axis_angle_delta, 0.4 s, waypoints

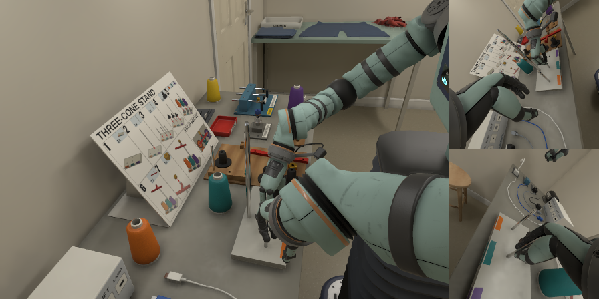R 402 106 69, 0 3 -100, 41 91 3, 0, tips 13 33 104, 20 47 106, 6 43 105. L 359 322 202, -1 0 -100, -66 75 0, 32, tips 13 -17 105, 20 -62 106, 5 -62 105. Base. Camera 325 627 587, 28 -78 -55, -95 -29 -7

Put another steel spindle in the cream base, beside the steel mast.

right position: 0.0 -0.1 -0.7; rotation: 1.00 -0.01 0.05 1.4; thumb: 0.1 0.4 -0.1; index: -0.1 -0.3 -0.1; middle: -0.1 -0.1 0.0
left position: 0.0 0.0 0.0; gripper: 3.3; thumb: 0.1 0.1 0.0; index: 0.0 0.0 0.0; middle: 0.0 -0.1 0.0
base: 0.0 0.0 0.0
